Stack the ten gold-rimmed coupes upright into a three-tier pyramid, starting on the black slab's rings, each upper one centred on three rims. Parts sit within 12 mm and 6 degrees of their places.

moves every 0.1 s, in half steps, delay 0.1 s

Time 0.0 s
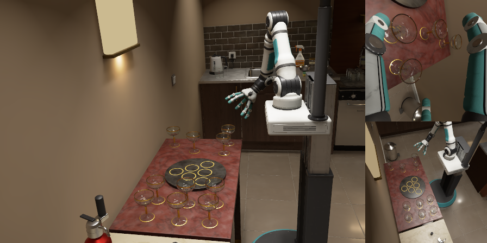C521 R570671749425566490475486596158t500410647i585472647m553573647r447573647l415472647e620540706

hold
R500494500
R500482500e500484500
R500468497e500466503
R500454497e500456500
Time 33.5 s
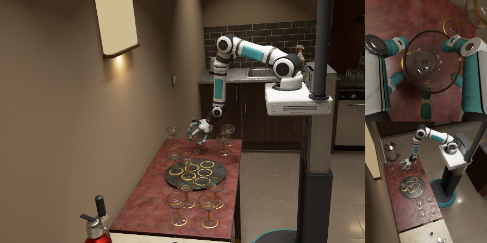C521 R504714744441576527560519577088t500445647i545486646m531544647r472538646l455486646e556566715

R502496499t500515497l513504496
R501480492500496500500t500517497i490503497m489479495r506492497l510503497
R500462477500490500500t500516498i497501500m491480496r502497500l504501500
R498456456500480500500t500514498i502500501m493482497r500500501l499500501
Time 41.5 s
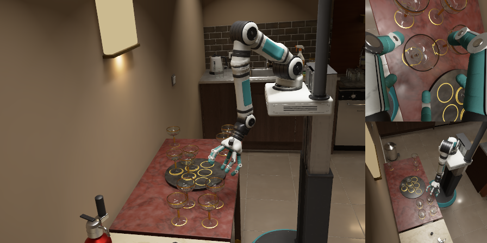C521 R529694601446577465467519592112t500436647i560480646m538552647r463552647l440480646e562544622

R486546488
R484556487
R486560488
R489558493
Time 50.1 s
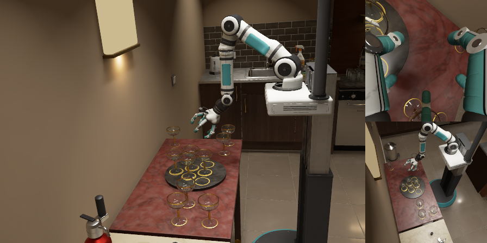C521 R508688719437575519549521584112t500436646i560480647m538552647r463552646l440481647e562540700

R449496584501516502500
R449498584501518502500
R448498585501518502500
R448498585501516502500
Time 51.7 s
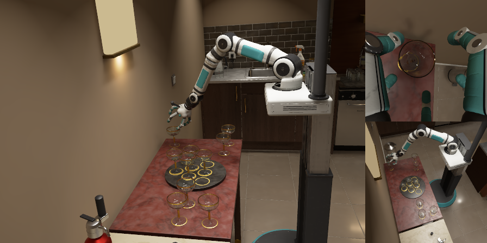C521 R473693773444572541574522563112t500436646i560480647m538552647r463552646l440481647e556564713

hold
hold
R500498497
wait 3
R498524501
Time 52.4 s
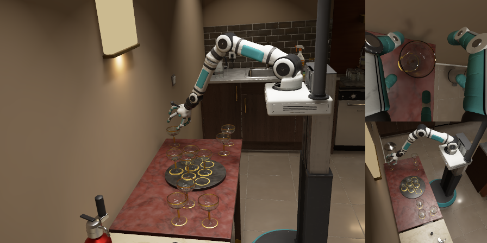C521 R473693772444572541574522563112t500436646i560480647m538552647r463552646l440481647e555564713

R494550502
R490570503
R488576504
R493566503
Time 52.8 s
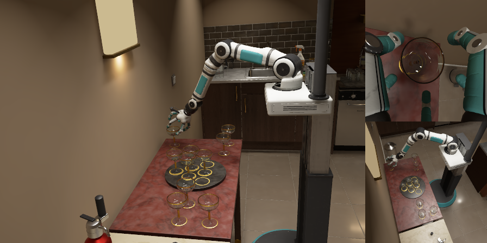C521 R471708773444572541574522563112t500436646i561480647m538552647r463552646l440481647e552578715

R497546502
R500522500
R502506499
hold
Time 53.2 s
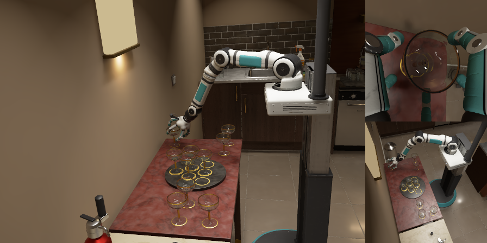C521 R470714774444572541574522563112t500436646i561480647m538552647r463552646l440481647e551584715

hold
Rt500503500i497501500m498497500r502497500l503501500
Rt500506500i494502500m496494500r504494500l507502500
Rt500509500i491503500m494492500r506492500l510503500
Rt500511500i490503500m494491500r506491500l511503500
Rt500503500i498501500m499499500r501499500l501500500
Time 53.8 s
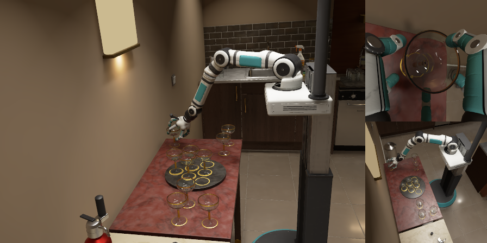C521 R470714774444572541574522563096t500444647i554482647m533545647r467545646l447483647e551584715

Rt500503499i495502499m497495499r503495499l505502499
Rt500508499i489504498m492489498r507490498l511504498
Rt500513498i482506496m488483496r511484496l518506496
R507488492502496499500
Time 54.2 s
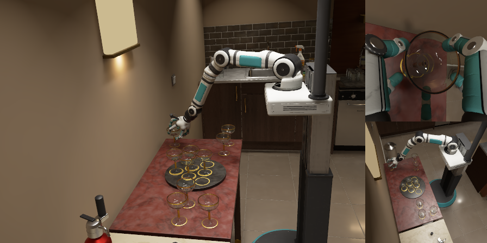C521 R470714774444572541574522563085t500447646i544486646m530543646r473537645l457486645e551584715

R515470483500492500500t500518497i487504497m488481495r508489497l513504497
R528456468501486502500m491480496
R546456443500478500500t500515497i498500500m494481496r501499500l502500500
R560464424500472500500t500511498i505498502m497484498r498503502l496499502
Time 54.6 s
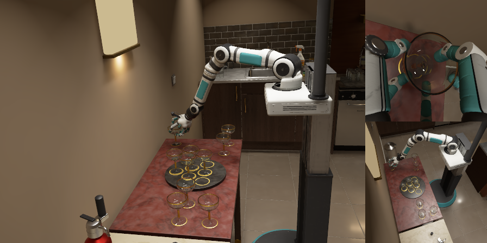C521 R474708768441572537569521569075t500448646i530490642m527544646r481527643l468490643e554573715

R563470419500468500500t500509499i509497503m499486498r495505502l493498502
R563476419500466500500t500507499i510497502m500488499r495506502l493497502
R563478419500466500500t500506499i508498501m499491499r496506501l494498501
R565480418500466500500t500507499m498490499r498503501
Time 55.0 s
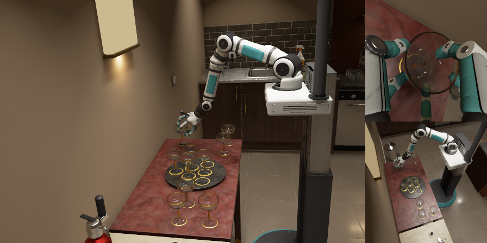C521 R487702750434572522550521584081t500447647i539487645m531543647r476532645l462488645e558560714

R565482418498466501500t500510499i498501500m495486498r502498500l503501500
R565482418498466501500t500515498i490503498m491481496r506492498l509503498
R565482418500466500500t500517497i488504497m489479495r507490497l512504497
R563484416500466500500t500515497i493502498m490480495r504494498l507502498
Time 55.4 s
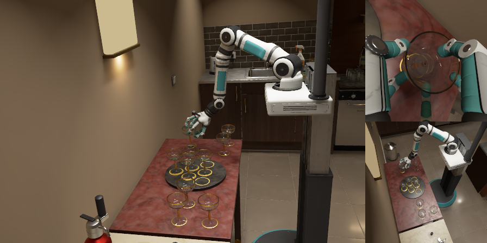C521 R501698732430572505528521594078t500448647i535489644m530543647r479529644l466489644e563553715

R563486416500466500500t500511498i502499501m494483497r499501501l498499501
R563490416500466500500t500509499i507498503m497486498r496505502l493498502
R563496416500464500500t500507499i509497503m498488499r495507502l492498502
R558506415500464500500t500506499i508497501m498490499r495507501l493498501
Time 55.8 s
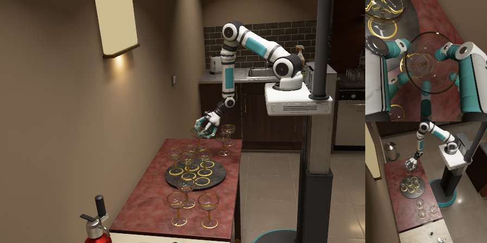C521 R515696713432572487503521598079t500448647i536488645m530543647r478530645l465489645e565549715

R549516417498466501500t500505499i506498501m498492499r496505501l494498501
R535524428497472500500i504499500
R518530449499482498500t500508499i498501500m495488498r501498500l502500500
R508524471500490500500t500513498i491503498m491483496r506493498l509503498
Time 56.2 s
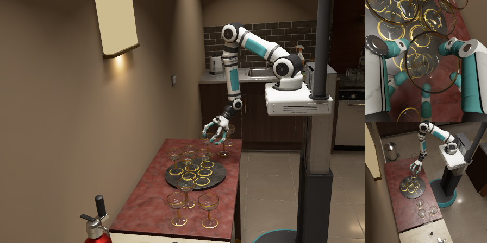C521 R524700696437572472481521596084t500447647i543486646m531543647r474535646l458487646e562554715

Rt500517496i486504496m488479494r509488496l514504496
Rt500516497i490503497m489480495r506492497l510503497
Rt500512498i499500500m494483497r500499500l501500500
Rt500509499i507498502m497485498r496505502l494498502
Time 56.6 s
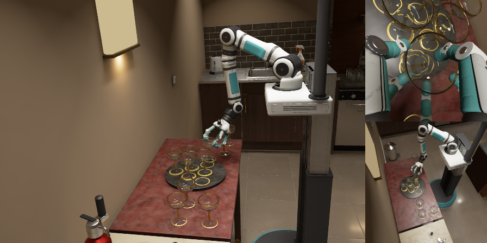C521 R525702694437572470479521595076t500448647i530490643m529543647r480527644l469490643e561556715

R498504497t500507499i511497503m499489499r495508502l491497502
R489512493t500506499i510497502m499491499r495507502l492497502
R485518491t500505499i507498501m498492499r496505501l494498501
R487522493t500506499i502499500m497490498r499501500l498499500
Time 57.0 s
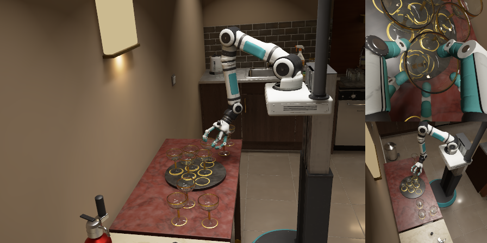C521 R523705693437572470478521595083t500447647i541487646m531543647r475534646l460487646e559558714

R493520495t500510499i495501499m494486498r503496499l504501499
R499516498t500515497i489504497m490481496r507491497l511504497
R502510499t500517496i487504496m489478494r508489496l513504496
Rt500515497i493502498m491480495r504494498l507502498
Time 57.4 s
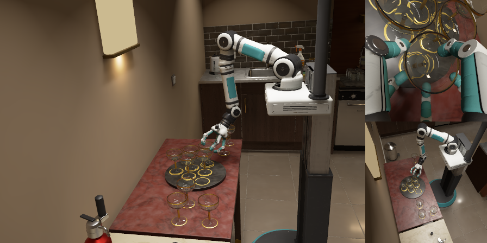C521 R521709692437572470479521595078t500448647i535489644m529543647r479529644l466489644e557562714

Rt500511498i502499501m495484497r498502501l498499501
Rt500509499i508498503m497487498r496506502l493498502
Rt500507499i510497502m498488498r495507502l492498502
Rt500504499i502499500m499494499r499502500l498500500
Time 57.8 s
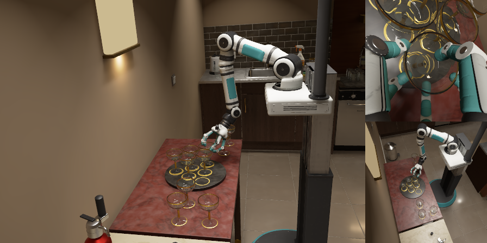C521 R521709692437572470479521595079t500448647i536488645m530543647r478530645l465488644e557563714

Rt500501500i494502498m499500500r503496499l505501499
Rt500501500i494502498m499501500l505501499
Rt500499500r502497499
Ri500500499m501500500r500500499l500500499
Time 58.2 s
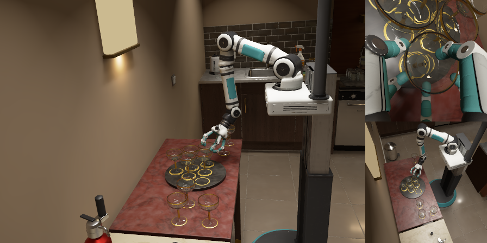C521 R521709692437572470479521595079t500447647i533489643m530545647r479528644l467489644e557563714

Rt500499500i501499500m501500500r499501500l499500500
Rt500495500i505498501m503503500r496505500l495498500
Rt500491500i514495503m505506500r491512502l486496502
Rt500490500i521494503m507507500r487518503l479493503
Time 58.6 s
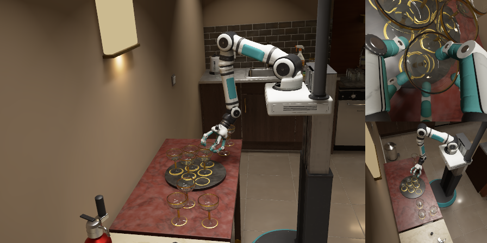C521 R521709692437572470479521595090t500441647i539487644m533548647r476533644l462487644e557563714

Rt500490500i521494502m507508500r487518502l479493502
Rt500495500i515496501m504505500l485495501
Rt500499500m502502500
Rt500502500m500499500r498503500
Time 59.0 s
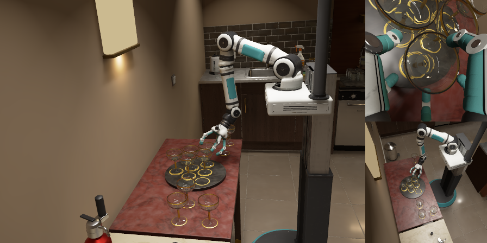C521 R521709692437572470479521595115t500433647i559481647m539555647r463550646l441480647e557563714

Rt500503500m499498500
R507488502i501499500m498497500
R517466502
R526442494502504499500
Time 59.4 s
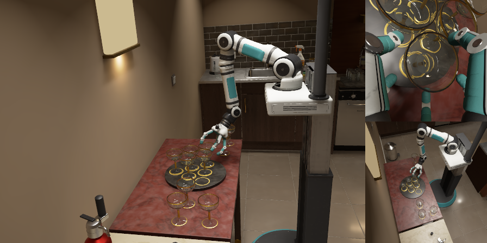C521 R523706692437572470479521595113t500435647i561480647m538552647r462552647l440480647e558559714

R533424481500508497500
R530422458500510497500
R519432434500512497500
R501448415500510497500
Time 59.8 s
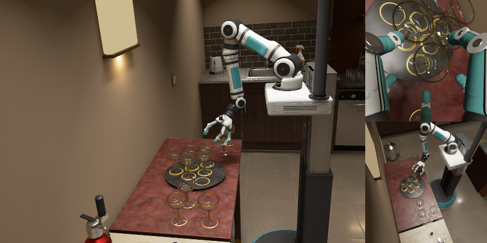C521 R528690684437574475486521597112t500435647i561480647m537552647r462552647l440480647e562543703

R485468404502506499500
R474482400502504499500
R467488401500504497500
R464492403499504498500
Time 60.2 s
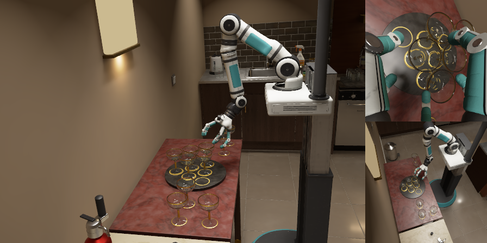C521 R523686662438575479491520598112t500435647i561480647m537552647r462552647l440480647e556537677

R462496405500504500500
R463500406
R461500406500502500500
R462504408499504498500
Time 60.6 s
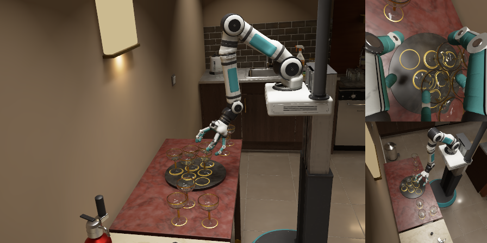C521 R514686641437576481494520598112t500435647i561480647m537552647r462552647l440480647e556536653

R462506408
R459506407499502498500
R459506407
R459510410500502500500
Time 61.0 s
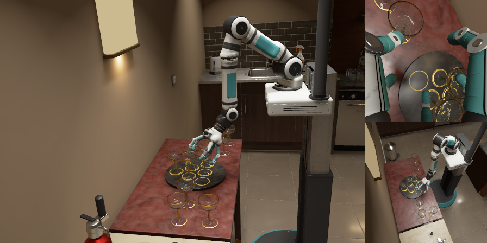C521 R505688620438576482496520598112t500435647i561480647m537552647r462552647l440480647e558539637

R460514414502504499500
R465516428
R475518453
R485516478498500501500
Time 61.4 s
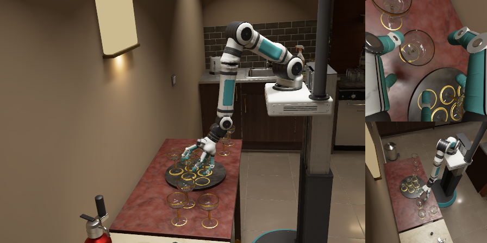C521 R497692604438577484498519598112t500435647i561480647m537552647r462552647l440480647e559545627

R495506494
hold
hold
hold
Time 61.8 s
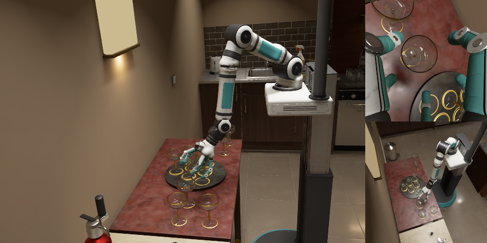C521 R496693603438577483498520598112t500435647i561480647m537552647r462552647l440480647e558546627

hold
R501498504
hold
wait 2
R499512498
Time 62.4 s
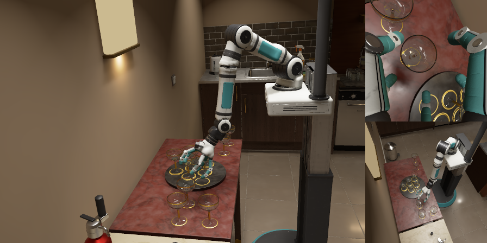C521 R496693603438577483498520598112t500435647i561480647m537552647r462552647l440480647e558546627

R492530493
R487546490
R487556490500502500500
R489560493
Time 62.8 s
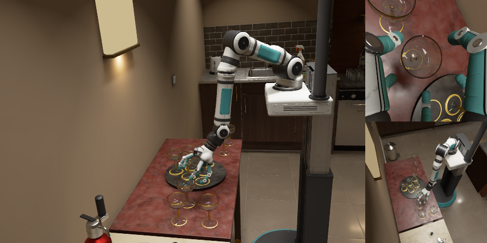C521 R493703601438577484499520598112t500435647i561480647m537552647r462552647l440480647e554556624

R492556496
R496544498
R497530500
R500514500
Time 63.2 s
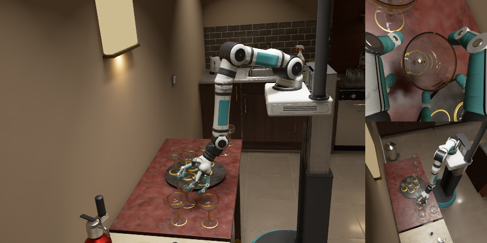C521 R491713600438577484499520598112t500435647i561480647m537552647r462552647l440480647e550566622

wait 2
Rt500501500i498501500r501499500l501501500
Rt500505500i495502500m498497500r503496500l505502500
Rt500508500i492503500m496494500r505493500l508503500
Rt500510500i490503500m494491500r506491500l510503500
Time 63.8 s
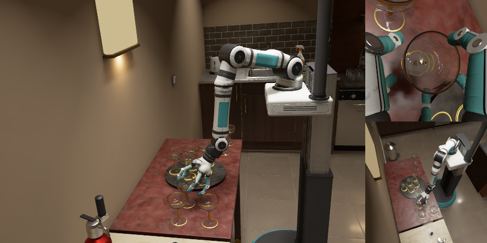C521 R491714600438577484499520598107t500439647i558481647m536550647r464549647l442481647e550566622

Rt500510500i489503500m493491500r507491500l510503500
Rt500504500i495502500m497496500r503496500l505501500
Rt500499500i496502500m500500499r503496500l504501500
Rt500505499i494502499m496493499r504495499l506502499
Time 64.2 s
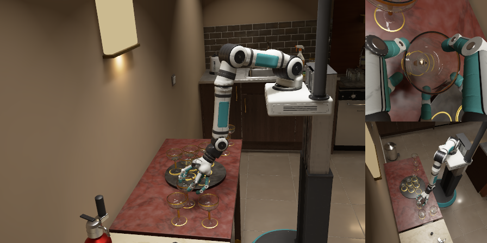C521 R491714600438577484499520598090t500446647i548484647m531544647r470541647l452484647e550566622

Rt500511498i487504497m491487497r508489497l513505497
Rt500516497i483505496m488482496r510486496l517506496
R504496502
R506480508500504500500t500518496i491503497m489480495r506492497l509503497
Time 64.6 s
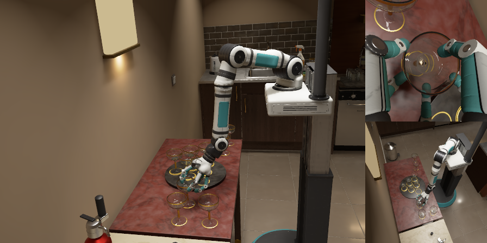C521 R491714600438577484499520598077t500448647i534489644m529543646r479529644l466489644e550566622

R510464512500510500500t500514498i500500501m492483497r500499500l501500500
R516460520498520501500t500510498i506498502m495486498r498503501l496499501
R524468530498528501500t500508499i509497503m497488499r496505502l493498502
R525474534500532500500t500507499i508497502m499489499r496506502l493497502
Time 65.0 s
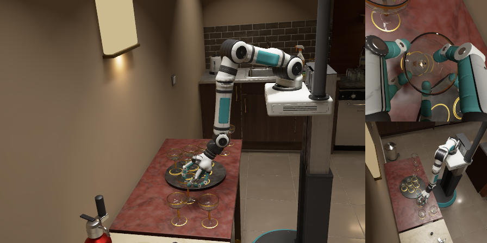C521 R493707604436577491510520597077t500448647i533489644m529544647r479529644l466489644e553559621

R526480536500534500500t500506500i507498502m499490499r496505502l494498502
R527484537500534500500t500505499m498491499r497504501l496498501
R527484537500534500500t500507499i501500500m496489498r500501500l500500499
R526486536501534502500t500510498i496501499m494487498r502497499l504501499
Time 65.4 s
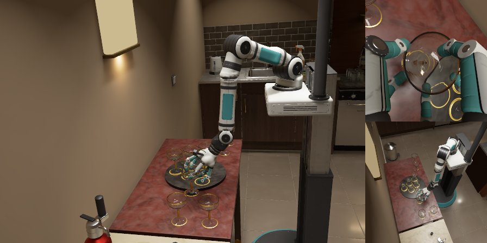C521 R499704612436577507534520592083t500447647i541487646m531543647r475535646l459487646e557555619

R527488537501536502500t500513498i492503498m492484497r505493498l508503498
R527488537500536500500i492503498m492483496r505493498l508503498
R527490537500534500500t500512498i496501499m494484497r502497499l504501499
R526490538500534500500t500509499i502499501m496486498r499502501l497499501
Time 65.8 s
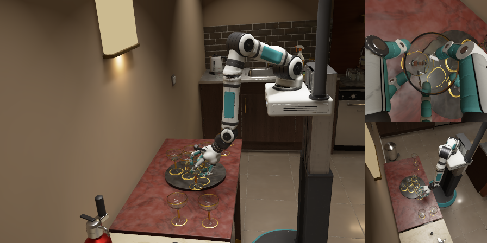C521 R504701620440577523557520579077t500448647i533489644m530543647r479528644l467489644e559553618

R526490538500534500500t500507499i506498502m497488499r497505502l494498502
R526492538500534500500t500506499i507498501m498490499r496506502l493498502
R526494538501534502500t500505499i506498501m498491499r496505501l494498501
R522496537501534502500i505499500m498492498
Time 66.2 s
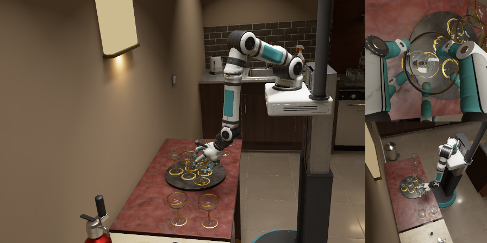C521 R509700629448577538576521562082t500448647i539487646m531543647r476533646l461487646e559552618

R519500533502530499500t500506499i501500500m497491498r499501500l499499500
R511506530502522499500t500509499i496501499m494487498r503496499l504501499
R506512523500514500500t500514497i490503497m491482496r506491497l510503497
R503508513t500516496i488504496m489480495r508490496l512504496
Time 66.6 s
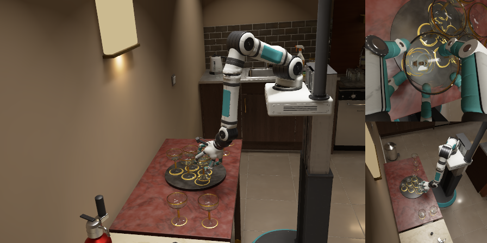C521 R512701636457577548587520546081t500448647i539487645m530543647r476533645l461487645e558554619

Rt500514497i493502498m491482496r504495498l506502498
Rt500510498i502499501m495485497r499502501l498500501
Rt500508499i507498502m497487498r496505502l494498502
R502498503t500506499i509497502m498489498r495507502l492498502
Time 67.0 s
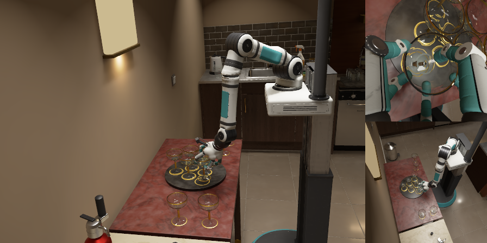C521 R512702637458577548587520544077t500448646i533489644m530544647r479529644l467489644e557554619

R496506508t500505500i508498502m498491499l493498502
R490516513m498492499r497504501l495498501
R488522514t500508499i499500500m495488498r501499500l501500500
R492522512t500512498i492502498m492484497r504494498l507502498
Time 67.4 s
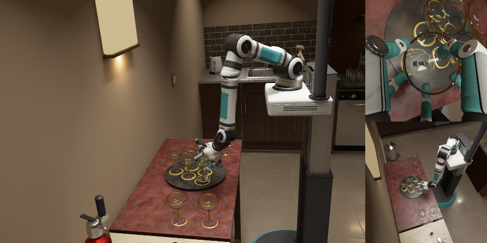C521 R511705638458577548587520544083t500448647i541487646m530543647r475535646l459487646e555558620

R496518508t500514497i490503497m491482496r506492497l510503497
R501512504t500513497i494502498m492483496r504495498l506502498
Rt500510498i501500500m495485497r500500501l500500501
Rt500508499i505498502m497487498r497504502l495498502
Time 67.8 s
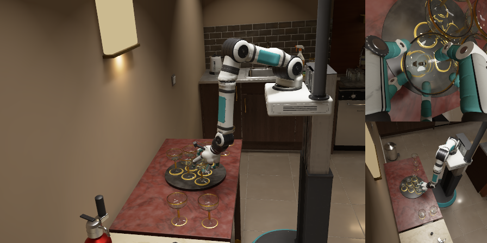C521 R509709639458577548587520544077t500448647i533489643m529543647r480528643l467489643e553561620

Rt500507499i507498502m498489499r496505502l493498502
Rt500506499i506498502m499491499r496505501l494498501
R501500502t500504500m498494500l497499501
Rt500502500i499500500m499498500r501499500l501500500
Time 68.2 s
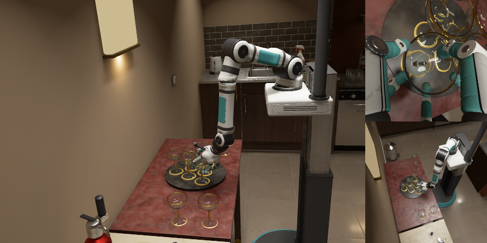C521 R510709639458577548587520544082t500448647i539487646m531543647r476534646l461487646e553561620

Rt500499500i496501499m499500500r502497499l503501499
Ri497501499m499500500r502498500
Ri499500500m500501500l501500500
Rt500499500i501500500r499501500l499500500
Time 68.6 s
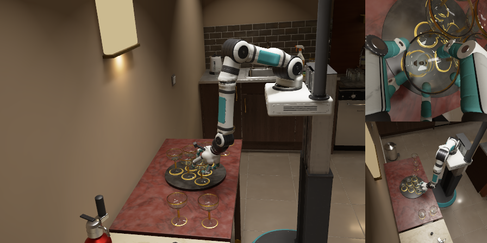C521 R509709639458577548587520544083t500446647i537488645m531544647r477532645l462488645e553561620

Rt500497500i503499500m502503500r498503500l497499500
Rt500493500i509497501m504505500r494508501l491497501
Rt500491499i516495501m506507499r490513501l484495501
Rt500491499i519494501m507508499r489515501l482494501
Rt500494500i515495501r491512501l485495501
